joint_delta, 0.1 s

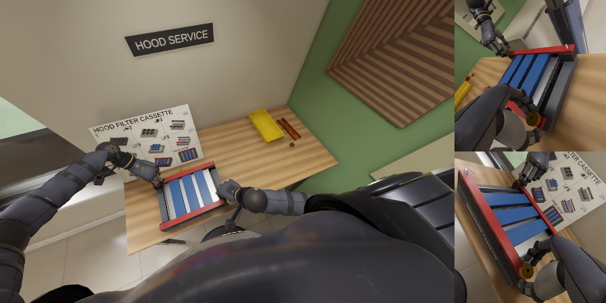R joints -1 40 -61 129 -6 -63 40, 282 -73 86, 1 -1 -100, 85 53 0, 32, tips 16 23 124, 24 71 125, 7 70 125, -10 42 57, -22 41 52. L joints 48 42 -70 75 101 -77 -102, 456 220 86, 0 1 -100, 54 84 1, 31, tips 15 -24 124, 24 -70 125, 6 -71 125, -10 -41 61, -22 -40 55. Torso joints 930. Base. Head -18 58. Camera 115 -22 747, 50 -16 -85, -31 -95 0

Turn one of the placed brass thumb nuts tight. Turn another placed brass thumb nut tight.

R652583411476750646264501t499500500i500500500m500500500r500499505l501499504 L444579522604495684725501t500500500i500500500m500500500r500500502l501500502 B500500500 E499500
